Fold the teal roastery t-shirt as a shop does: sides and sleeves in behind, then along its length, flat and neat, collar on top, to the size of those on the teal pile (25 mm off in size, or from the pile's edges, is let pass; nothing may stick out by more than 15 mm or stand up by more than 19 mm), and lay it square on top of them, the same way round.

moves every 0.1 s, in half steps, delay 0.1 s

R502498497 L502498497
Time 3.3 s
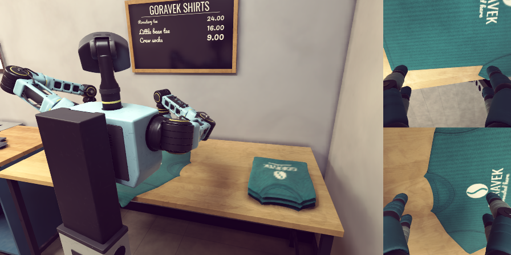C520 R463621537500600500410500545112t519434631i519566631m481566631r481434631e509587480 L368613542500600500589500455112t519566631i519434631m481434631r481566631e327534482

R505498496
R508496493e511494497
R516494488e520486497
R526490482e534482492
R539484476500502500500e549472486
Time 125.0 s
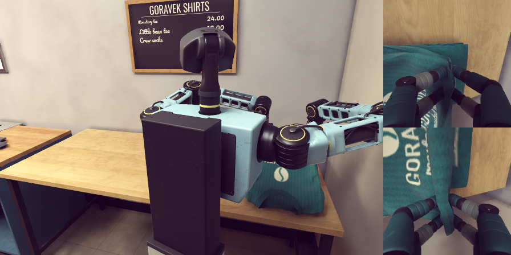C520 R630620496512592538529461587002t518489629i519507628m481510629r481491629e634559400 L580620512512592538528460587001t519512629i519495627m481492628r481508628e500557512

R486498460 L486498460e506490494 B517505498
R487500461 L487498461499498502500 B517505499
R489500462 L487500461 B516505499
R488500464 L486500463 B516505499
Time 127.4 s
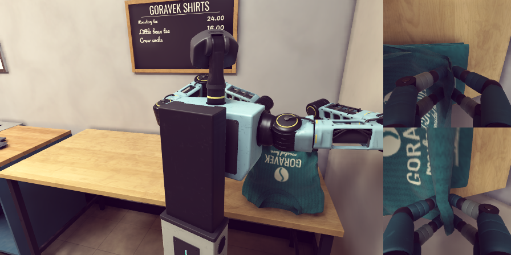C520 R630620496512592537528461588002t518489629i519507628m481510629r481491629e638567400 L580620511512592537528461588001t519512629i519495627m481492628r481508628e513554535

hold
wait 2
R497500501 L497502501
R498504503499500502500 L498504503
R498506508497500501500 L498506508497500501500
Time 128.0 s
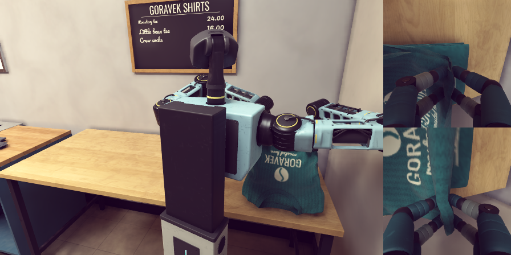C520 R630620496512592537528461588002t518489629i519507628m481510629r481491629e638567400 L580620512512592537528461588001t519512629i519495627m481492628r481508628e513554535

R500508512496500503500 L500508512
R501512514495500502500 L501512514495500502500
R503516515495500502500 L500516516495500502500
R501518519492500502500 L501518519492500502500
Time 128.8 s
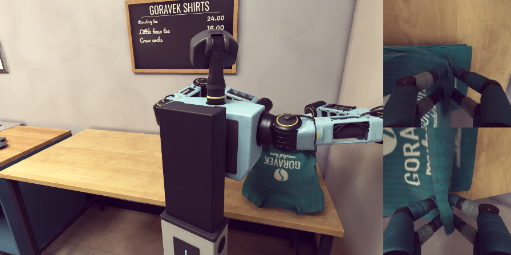C520 R632626502509595529529470591002t518489629i519507628m481510629r481490629e640565410 L582626517509595529529469591001t519512629i519495627m481492628r481508628e511558538

R505528528486502504500 L505528528486500504500
R505528528486500504500 L505528528486500504500
R505528528486500504500i500468477 L505528528485500503500
R505526528485500503500 L505528528485500503500
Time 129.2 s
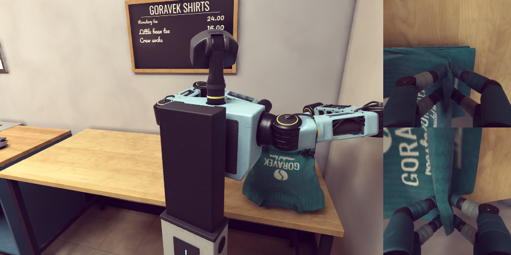C520 R633631506506598521530478593002t518488629i519507628m481509629r481490629e641563419 L583631522506598521529478593001t519512629i519495627m481491628r481508628e510563540

R505526528484500505500 L505528528485502503500
R505526528484500505500 L505528528484502505500
R506528526483500506500 L505528528482500504500t499477487
R506528526481500505500 L507528529481500505500
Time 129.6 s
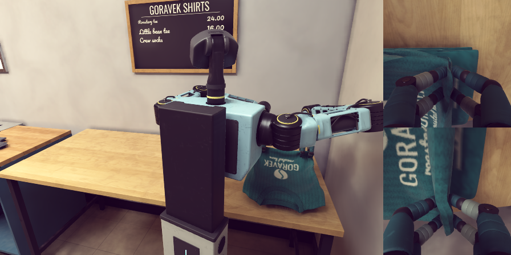C520 R634636511503599511530489595002t518488629i519507628m481509629r481490629e641563430 L584636527503599511530489595001t519512629i519494627m481491628r481508628e509567541

R505528528481500505500r500535475e483506571 L507530529481500505500
R505528528482500504500e481508572 L506528526481500505500
R507528529484500505500 L506528526484500505500i500530478
R506526526484500505500 L504526525484500505500
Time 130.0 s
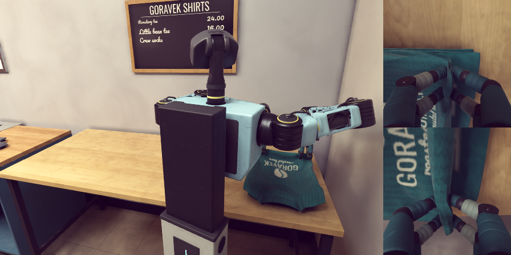C520 R636642516499600499530501595002t518488629i519506628m481509629r481490629e638564441 L586642532499600499530501595001t519512628i519494627m481491628r481508628e510573540

R505524524485500503500 L505524524485500503500m500533476
R504522521485502503500 L503522523486500504500
R504518518487502502500r500536474 L504518518487500502500
R503514515489500503500m500467476 L502516517490500501500
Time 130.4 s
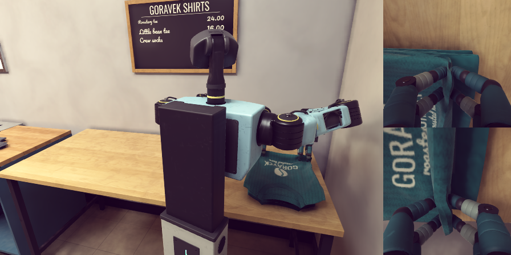C520 R637646520496599489530511595002t518488629i519506628m481508629r481489630e634568451 L587646536496599489530511595001t519512628i519494627m481491628r481508628e513577538

R500512512492500502500 L502512513492500502500
R500508509 L500510509495500502500
R499506506496500500500 L499506506
R498504503 L498504503498500499500
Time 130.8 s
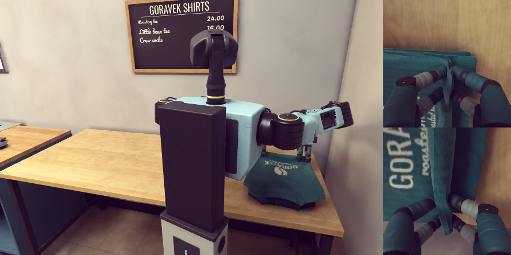C520 R638648522495599485530516594002t518488629i519506628m481508629r481489630e631571457 L588649538495599484530516594001t519512628i519494627m481491628r481508628e516580535

R499502502
hold
hold
hold
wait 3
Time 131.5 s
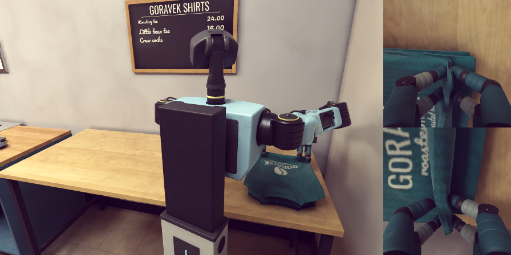C520 R638649523495599484530517594002t518488629i519506628m481508629r481489630e630571459 L588649538495599484530517594001t519512628i519494627m481491628r481508628e516580535

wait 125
R497498501 L497500501497502501500
hold
R498498503 L497500505
R499498506 L499500506500500500500
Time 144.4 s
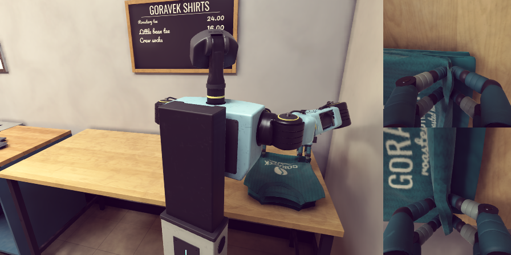C520 R638649523495599484530517594002t518488629i519506628m481508629r481489630e630571459 L588649539494598483530518594001t519512628i519494627m481491629r481508628e516581535

R497500510 L499500511
R499502511 L499500511
R499502511 L498502512
R499502511 L498502512
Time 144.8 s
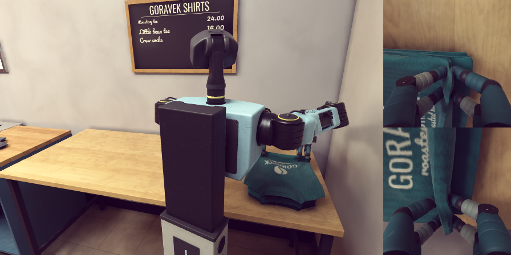C520 R638649524495598483530517594002t518488629i519506628m481508629r481489630e629572461 L588649540494598483530518594001t519512628i519494627m481491629r481508628e517581534

R500502512 L500504512
R500504512 L500504512
R500506512 L500506512
R500508509 L500506509
